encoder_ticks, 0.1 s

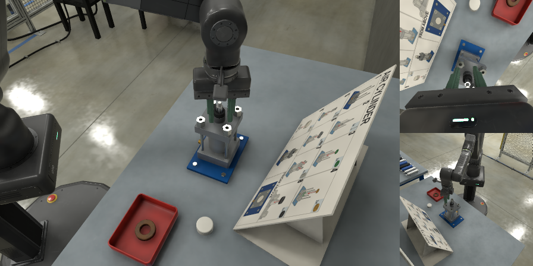R joints 11 44 62 0 74 91, 631 -179 193, 0 0 -100, -98 21 0, 31. Torso joints 442. Base. Camera 501 -616 660, 12 64 -76, 97 -23 -4
2175,2548,2759,2048,2886,3086,31,442,0,0,2048

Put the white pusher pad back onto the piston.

2182,2576,2731,2048,2886,3027,31,442,0,0,2048
